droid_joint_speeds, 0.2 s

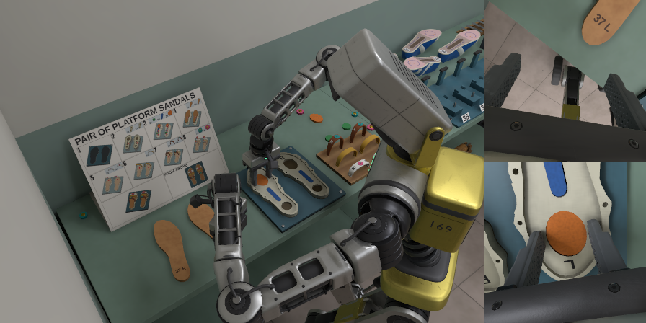R joints 96 26 -114 96 -86 68 -83, 443 -97 34, -1 0 -100, 49 87 0, 47. L joints 71 51 -72 114 81 -98 -122, 400 200 100, 0 0 -100, -5 -100 0, 90. Torso joints 378. Base. Camera 49 794 1060, 33 -64 -70, -90 -44 -3

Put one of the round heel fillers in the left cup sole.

[0.14, 0.06, 0.08, 0.09, 0.10, 0.13, -0.01, 0.58, 0.00, 0.00, 0.00, 0.00, 0.00, 0.00, 0.00, 0.18, 0.000, 0.000, 0.000, 0.00]
